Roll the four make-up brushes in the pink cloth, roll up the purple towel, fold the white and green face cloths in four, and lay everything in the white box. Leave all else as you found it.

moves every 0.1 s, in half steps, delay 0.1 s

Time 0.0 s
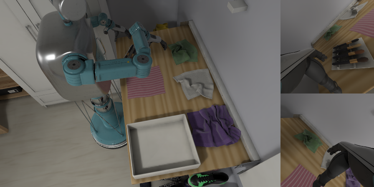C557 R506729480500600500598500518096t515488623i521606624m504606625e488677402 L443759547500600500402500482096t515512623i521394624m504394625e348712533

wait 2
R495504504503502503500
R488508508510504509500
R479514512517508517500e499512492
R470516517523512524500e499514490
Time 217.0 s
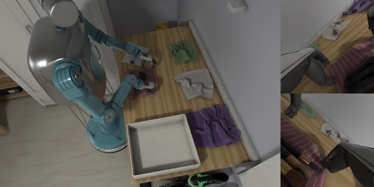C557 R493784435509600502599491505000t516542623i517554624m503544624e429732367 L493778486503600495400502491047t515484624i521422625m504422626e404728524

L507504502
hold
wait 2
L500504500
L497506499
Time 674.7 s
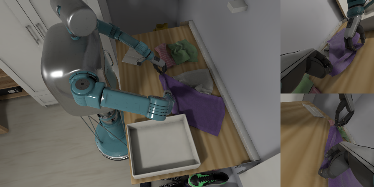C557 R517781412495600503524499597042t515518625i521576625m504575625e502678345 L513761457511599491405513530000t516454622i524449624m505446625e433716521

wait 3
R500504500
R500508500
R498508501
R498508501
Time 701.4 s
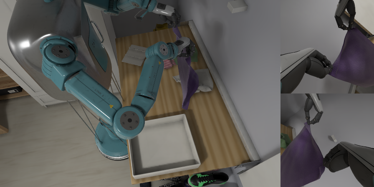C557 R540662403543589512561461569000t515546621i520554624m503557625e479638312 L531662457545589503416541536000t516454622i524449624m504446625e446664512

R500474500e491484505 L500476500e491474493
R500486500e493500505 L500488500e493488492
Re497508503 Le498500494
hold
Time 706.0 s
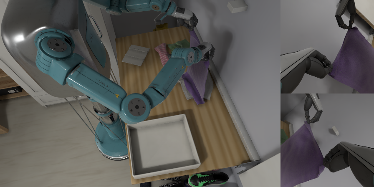C557 R562677403539591511562465570000t515547621i520554624m503557625e483641324 L552676459541591503415538536000t516454622i524449624m504446625e451659503

R466530495499500509500 L466530495498500507500
R466528493499500509500e488504485 L466530493499500509500
R464528494498500507500e488504485 L464528494499500509500
R464528494498500507500 L464528494499500509500
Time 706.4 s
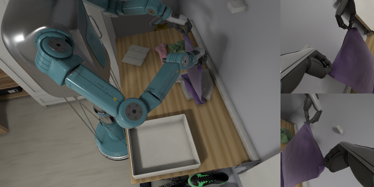C557 R554683402534593511564468570000t515547621i520554624m503557625e480643321 L544683458536593502413533535000t516454622i524449624m504446625e446663504

R464530494499500509500 L464530494499500509500
R466530493499500509500 L466528493498500507500
R464530494499500509500 L464530496498500507500
R464530496498500507500 L464530496499500509500
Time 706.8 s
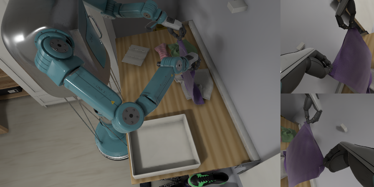C557 R547689401529595510566473570000t515547621i520554624m503557625e477645318 L537689456531595501411529535000t516454622i524449624m504446625e441666504

R466530495498500507500 L466530495499500509500
R468530494499500509500 L468530492498500507500
R468532492499500509500 L468532494498500507500
R468532494498500507500 L468532494499500509500
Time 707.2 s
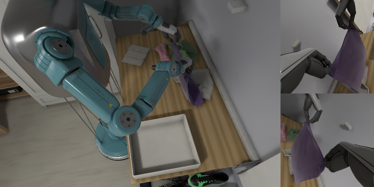C557 R540696399523597509567477570000t515547621i520554624m503557625e474647316 L530696455526597500409524535000t516454622i524449624m504446625e437668505

R466530495498500507500 L468530494501500508500
R466530495498500507500 L466532495500500506500
R468532494498500507500 L466532495498500507500
R468532494499500509500 L468532494498500507500e481504507
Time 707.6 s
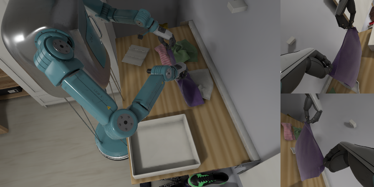C557 R533702398519598508568481571000t515547621i520554624m503557625e471649315 L523702454521598499408520535000t516454622i524449624m504446625e432671505

R468532494499500509500 L468532494499500509500
R468530494498500507500 L468532494499500509500
R466532495498500507500 L468532494499500509500
R468530494498500507500 L468530494498500507500
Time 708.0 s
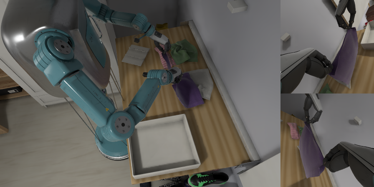C557 R525710397512599507569487571000t515547621i520554624m503557625e468651314 L515710452514599498407514534000t516454622i524449624m504446625e428672506

R475526496500500506500 L475524496498500505500
R482518498499500504500 L482520498499500504500
R490510497 L491510499
hold
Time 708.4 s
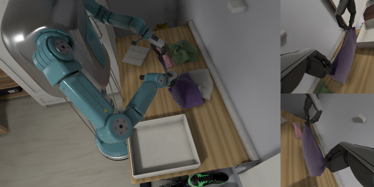C557 R521713396510599506570489571000t516547621i520554624m503557625e466652313 L512713452512599498407512534000t516454622i524449624m504446625e426673506

R500500500
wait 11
R502500499
R503500501 L503500501 B498500500
R505500502 L507500502 B497499500
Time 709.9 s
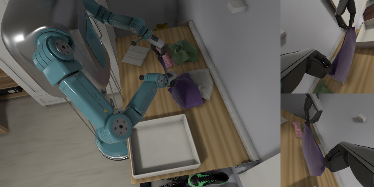C557 R522713396510599506570489571000t516547621i520554624m503557625e466652314 L512713452512599498407512534000t516454622i524449624m504446625e425673506

R508500504 L508500504 B496499500
R510500503 L510500503 B495499500
R512500504 L513500506 B493499500
R515500505 L515498507 B492498500
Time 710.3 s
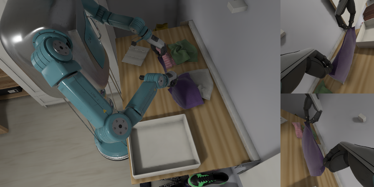C557 R521713396510599506570489571000t516547621i520554624m503557625e465652314 L512713452512599498407512534000t516454622i524449624m504446625e425672505

R517500507 L515498507 B492498500
R517500507 L519500506 B491498500
R522500507 L522502507 B490498500
R522500509 L522500509 B489498500
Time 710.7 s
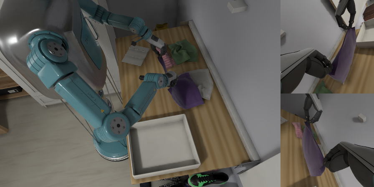C557 R521713396510599506570489571000t516547621i520554624m503557625e464652315 L512713452512599498407512534000t516454622i524449624m504446625e424671503

R522498509 L522498509 B488498500
R525498510 L525498510 B487497500
R527500510 L526500512 B487497500
R529500511 L527500511 B486497500
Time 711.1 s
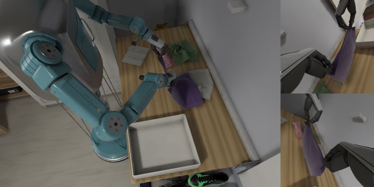C557 R521713396510599506570489571000t516547621i520554624m503557625e461652316 L512713452512599498407512534000t516454622i524449624m504446625e422670501

R530500513 L529500511 B485497500
R530498513 L530500513 B485497500
R529498511e523490522 L530500513 B485497500
R532500512 L532500512 B484497500
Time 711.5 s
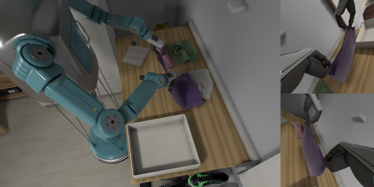C557 R521713396510599506570489571000t516547621i520554624m503557625e459651319 L512713452512599498407512534000t516454622i524449624m504446625e420668497

R533500514 L534500511 B484496500
R532500512 L532500512 B484496500
R532498512 L532498512 B483497501
R534500513 L533500514 B483497501
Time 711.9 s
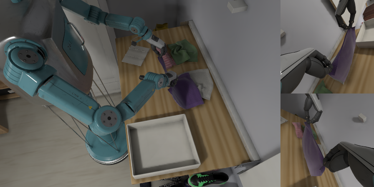C557 R521713396510599506570489571000t516547621i520554624m503557625e456650321 L512713452512599498407512534000t516454622i524449624m504446625e419665493

R533500514 L531500516 B483497500
R533500514 L533500514 B484496500
R532500512 L534500511 B484496500
R534500511 L534500511 B484497500
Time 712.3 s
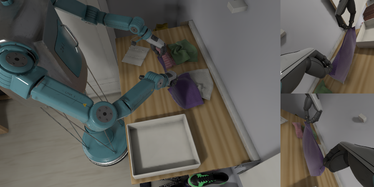C557 R521713397510599506570489571000t516547621i520554624m503557625e453649325 L511713452512599498407512534000t516454622i524450624m504446625e417662489

R532500512 L530498513 B484497500
R530498513 L528500513 B485497500
R527500511 L530500513 B486497500
R529500511 L529500511 B486497500
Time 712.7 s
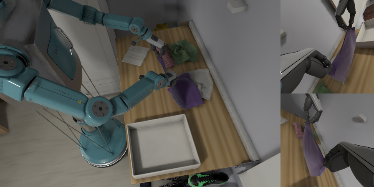C557 R521713397510599506570489571000t516547621i520554624m503557625e449647330 L511713452512599498407512534000t516454622i524450624m504446625e416659484

R529500511 L527500510 B486497500
R525498510 L525498510 B487497500
R522498509 L523500511 B488498500
R522500509 L524498508 B489498500
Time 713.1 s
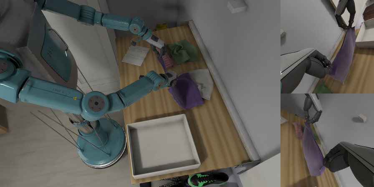C557 R521713397510599506570489571000t516547621i520554624m503557625e446646335 L511713452512599498407512534000t516454622i524450624m504446625e415655479

R522502507 L520500510 B490498500
R522500507 L520500508 B491498500
R517500507 L517500507 B492498500
R515500505 L515500505 B493498500
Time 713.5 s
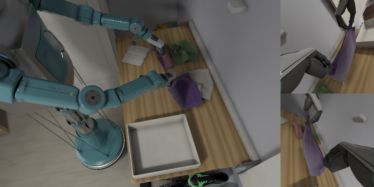C557 R521713397510599506570489571000t516547621i520554624m503557625e443644341 L511713452512599498407512534000t516454622i524450624m504446625e415651474

R512500504 L512500504 B494499500
R512500504 L510500505 B494499500
R508500506 L508500504 B495499500
R505500502 L505500502
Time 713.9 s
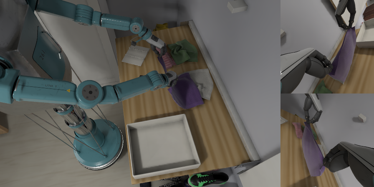C557 R521713396510599506570489571000t516547621i520554624m503557625e441643345 L511713452512599498407512534000t516454622i524450624m504446625e415649471

R504500501 L504500501 B499500500
hold
hold
hold
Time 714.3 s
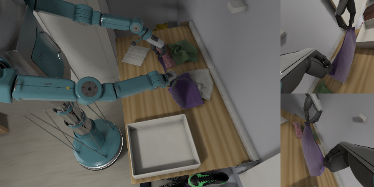C557 R522713397510599506570489571000t516547621i520554624m503557625e441642347 L512713452512599498407512534000t516454622i524450624m504446625e416648470

hold
hold
hold
hold
hold
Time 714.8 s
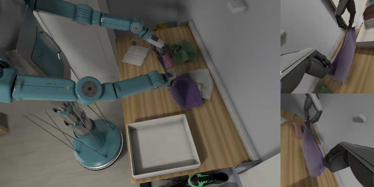C557 R521713397510599506570489571000t516547621i520554624m503557625e441642347 L512713452512599498407512534000t516454622i524450624m504446625e416648470

R500498500 L500498500
Re503508486 Le496512508
Re505514477 Le496518512
Re504518475 Le495524515
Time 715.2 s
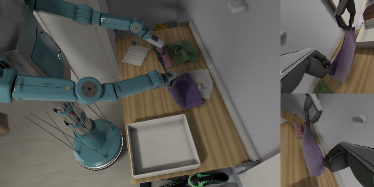C557 R521713397510599506570489571000t516547621i520554624m503557625e441644345 L512713452512599498407512534000t516454622i524450624m504446625e415650471

Re504518475 Le495524515
Re506520475 Le495528517
Re506520475 Le496530518
Re508522474 Le498532518
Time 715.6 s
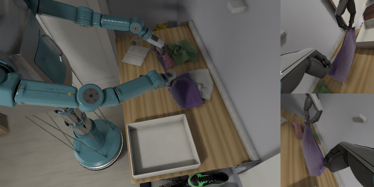C557 R521713397510599506570489571000t516547621i520554624m503557625e443648339 L511713452512599498407512534000t516454622i524450624m504446625e414656475

R500498500e508524474 L500498500e498534518
Re508526474 Le498536518
Re508526476 Le500536517
Re508528476 Le502536516
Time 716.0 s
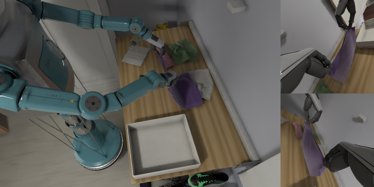C557 R521713397510599506570489571000t516547621i520554624m503557625e444653334 L511713452512599498407512534000t516454622i524450624m504446625e414663478

Re509528478 Le502536516
Re508528480 Le504536516
Re508528482 Le505534513
Re509526484 L500498500e505534513
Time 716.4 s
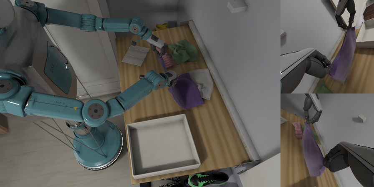C557 R521713397510599506570489571000t516547621i520554624m503557625e446659330 L511713452512599498407512534000t516454622i524450624m504446625e414671481

Re509526484 Le507534513
Re509528484 Le507534513
Re510528486 Le508534512
Re510528486 Le508534512
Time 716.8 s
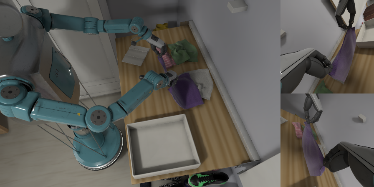C557 R521713397510599506570489571000t516547621i520554624m503557625e448665327 L511713452512599498407512534000t516454622i524450624m504446625e416678484

Re510528488 L500500500e510534509
Re509528490 Le510532509
Re509526490 Le510530509
Re510524492 Le512528509
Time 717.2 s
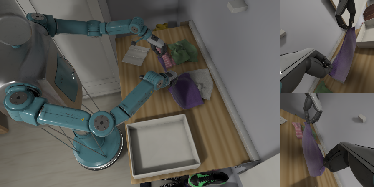C557 R521713397510599506570489571000t516547621i520554624m503557625e450671325 L511713452512599498407512534000t516454622i524450624m504446625e418685486

Re508522493 Le509524507
Re507518495 Le508520506
R500500500e507516495 L500500500e508518504
R500502500e505514496 L500504500e505516502
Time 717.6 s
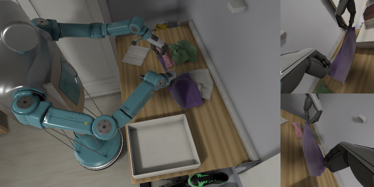C557 R521712397510599506570489571000t516547621i520554624m503557625e452675323 L511712452512599498407512534000t516454622i524450624m504446625e420689487

Re503512497 Le505512502
R500502500
Re502506499 Le503506501
hold
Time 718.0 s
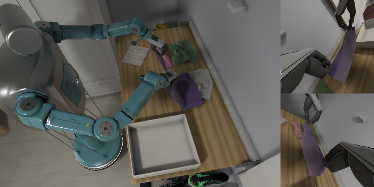C557 R521713397510599506570489571000t516547621i520554624m503557625e452676323 L512713452512599498407512534000t516454622i524450624m504446625e420691488

hold
hold
hold
hold
hold
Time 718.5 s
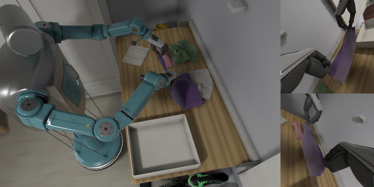C557 R521713397510599506570489571000t516547621i520554624m503557625e452676323 L512713452512599498407512534000t516454621i524450624m504446625e421691488

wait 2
R491508499 L493508498
R482516496 L483516495
R472528493501500502500 L471528496501500502500
R466534493 L464534494
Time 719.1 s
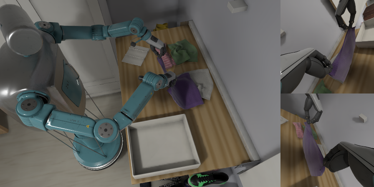C557 R518716396510599506570489571000t516547621i520554624m503557625e451679320 L508716451512599498407512534000t516454621i524450624m504446625e418694489

R461538493499498503500 L461538493499500503500
R461538493499498503500 L461538493499502503500
R461538493 L461538493499502503500
R461538493499500503500 L461538491499502503500
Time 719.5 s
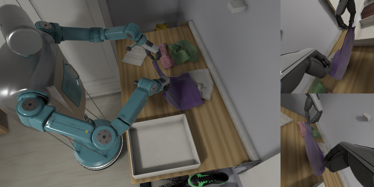C557 R511723395508599506569490572000t516547621i520554624m503557625e448683315 L501723450510599497407511535000t516453621i524450624m504446625e412701492

R461536493499500504500 L459538493499500504500
R461536493499498504500 L459538493
R459538493 L461538493499502503500
R459538491499498503500 L461536493499502503500
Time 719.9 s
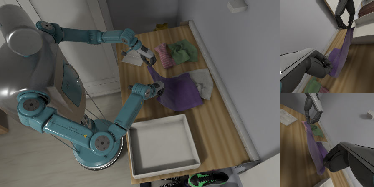C557 R503730393506600506569492572000t516547621i520554624m503557625e445687310 L493731448509600497407509535000t516453621i524450624m504446625e406706494

R459536491 L459536493
R461536493499498503500 L459536493501502504500
R461536493 L459536493
R461536493499500503500e485512482 L461536493499502503500
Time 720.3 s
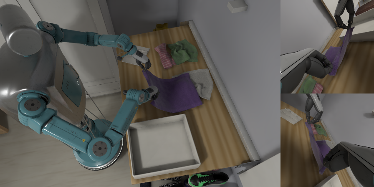C557 R493739391505600505568493573000t516547621i520554624m503557625e441691307 L483739447506600497407507537000t516453621i524450624m504446625e399710496

R459538491499500504500 L459538493499502503500
R459536493499498504500 L459536493
R459536493 L459536493499502504500
R459536493501498502500 L459536493
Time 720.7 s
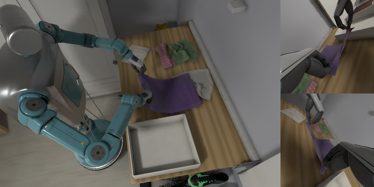C557 R485747390502600505568495573000t516547621i520554624m503557625e437694303 L475747445505600496407506538000t516453621i524450624m504446625e392714498

R459536491499498503500 L459536491
R459536491499498503500 L459536491499502503500
R459536491499498504500 L459536493499502504500
R459536493 L459536493
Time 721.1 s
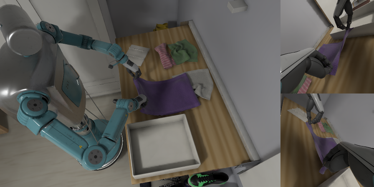C557 R476754388500600504567497574000t516547621i520554624m503557625e433698300 L466754443502600496408504539000t516453621i524450624m504446625e386717499

R459536493499498503500 L459536493501502502500
R457536492499498503500 L457536494499504504500
R459534491499498503500 L459534493
R459534493499496504500 L459534493499502503500
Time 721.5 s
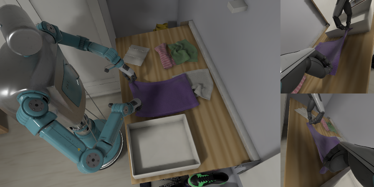C557 R467761386499600504566498575000t516547621i520554624m503557625e429701298 L458762442500600495408502540000t516453621i524450624m504446625e379719500

R459536493 L459534493499502503500
R459534493499498503500 L460534495501502504500
R466528493501498502500 L466528495501502504500
R477520495501498502500 L475520496
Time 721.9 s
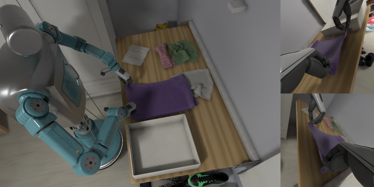C557 R460768385497600503564500577000t516546621i520554624m503557625e425704296 L450768441498600496409500541000t516453621i524450624m504446625e373720500

R488510496 L487512498
hold
R500500500 L500500500
hold
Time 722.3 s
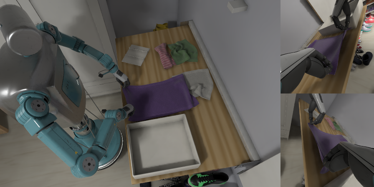C557 R458770384496600504564500577000t516547621i520554624m503557625e424704296 L448770441498600496409500542000t516453621i524450624m504446625e371721500

hold
R500500500
R493502498 L498500501
R482504498e496498495 L496502499
R473504495 L494504500500502500500
R468504494 L494504500
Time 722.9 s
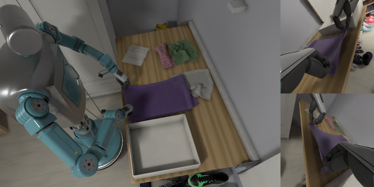C557 R455770384496600504564500577000t516547621i520554624m503557625e423704295 L447770440498600495409500542000t516453621i524450624m504446625e371720500

R473504495 L496504501
R485502495 L498502501498500501500
R501498497498500505500 L505498502498500505500
R518494502497500514500 L512492504498500513500
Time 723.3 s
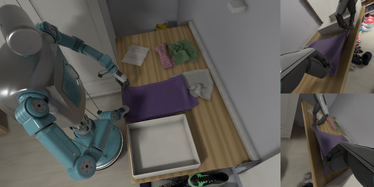C557 R451770383495600503564501577000t516547621i520554624m503557625e421704294 L447770441496600495409499542000t516453621i524450624m504446625e371720501

R532492506496500518500 L518492504498500518500
R536494506497500520500 L521494505497500520500
R536496504498500518500 L521498505496500518500
R534500505497500516500 L521500505497500516500
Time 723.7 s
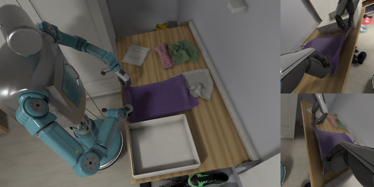C557 R457769384482598501563511577000t516547621i520554624m503556625e428701298 L450769441483598492410488543000t516453621i524450624m504446625e379719500

R534504507498500513500 L520504503498500513500
R534508507498500511500 L520508503500500511500
R536510506497500510500 L521510505499500509500
R534512505497500510500 L520512503497500510500
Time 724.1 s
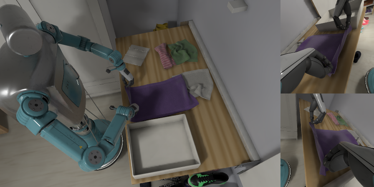C557 R463770385474596499562518577000t516547621i520554624m503556625e433700304 L454770442476597491412482543000t516453621i524450624m504446625e385718497

R532514506499502509500 L522512503497500510500
R531514504499502509500 L520514503499500509500
R529516504499500509500 L518516504499500509500
R527520505499500509500 L518520504499500509500
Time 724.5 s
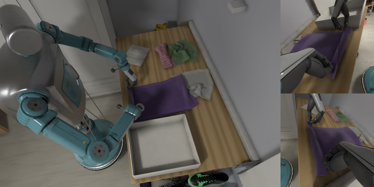C557 R470773386467594498561523576000t516547621i520554624m503556625e437701310 L458773443469595490413476543000t516453621i524450624m504446625e390717494

R525524504499500509500 L518522502499500509500
R524526502498500507500 L516526503499500509500
R520524503498500505500 L516524503500500506500
R516518503499500504500 L511520502499500504500
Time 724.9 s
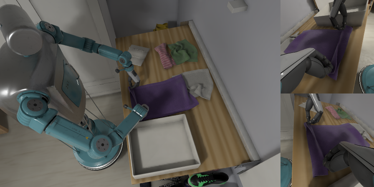C557 R475778387461592497559527576000t516547621i520554624m503556625e438703317 L461778443463592489415471544000t516453621i524450624m504446625e395717490

R511512500499500503500 L507512502
hold
hold
R500500500
